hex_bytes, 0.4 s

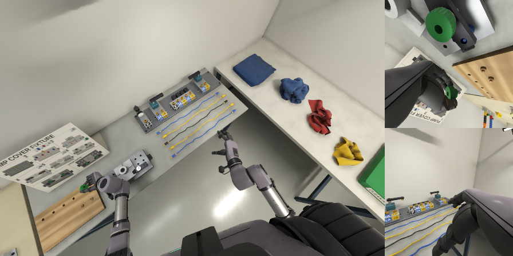R 133 675 176, -48 75 45, 32 -33 89, 96, tips 15 -12 123, 26 105 124, 5 106 125, -16 106 122, -40 102 103. L -596 787 -51, -91 9 -41, 22 -73 -65, 29, tips 14 -24 124, 22 -67 125, 5 -68 126, -12 -43 55, -28 -40 51. Base. Camera 1765, 0 93 36, 100 0 0

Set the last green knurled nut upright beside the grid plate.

8008008008008008000008008008008008008008008008008008008008008008007256F06DD824A5351BDB9800800800800800800800800800800800800800800800800800800
